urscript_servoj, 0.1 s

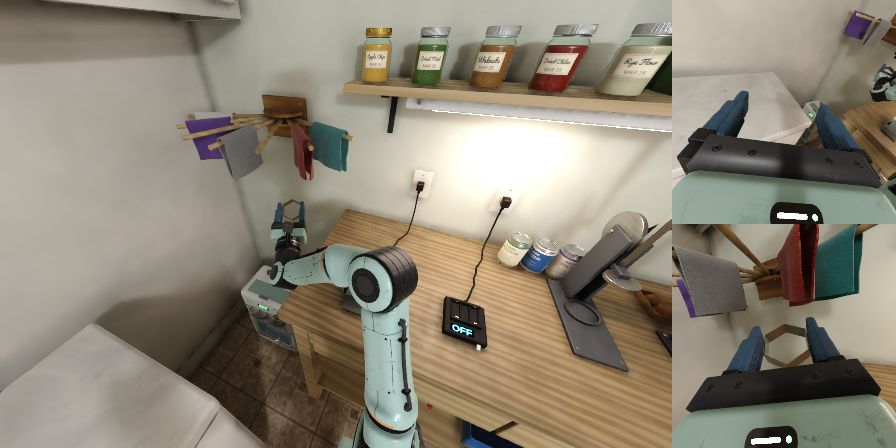R joints 88 6 68 115 28 -78 138, 346 -566 235, 42 -86 29, -90 -42 3, 60. L joints -5 -53 -13 125 37 47 112, 202 237 296, 82 -52 -25, -52 -85 5, 94. Torso joints 250. Camera -11 -79 642, 30 -72 -63, -92 -39 0
servoj([1.5430, 0.1012, 1.1851, 2.0045, 0.4861, -1.3580, 2.4027]) # right
rq_move(93) # right
servoj([-0.0820, -0.9173, -0.2352, 2.1887, 0.6465, 0.8195, 1.9579]) # left
rq_move(0) # left
set_torso([0.250])

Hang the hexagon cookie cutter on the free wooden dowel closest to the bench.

servoj([1.2981, 0.2819, 1.1499, 1.8789, 0.2939, -1.6180, 2.1802]) # right
rq_move(119) # right
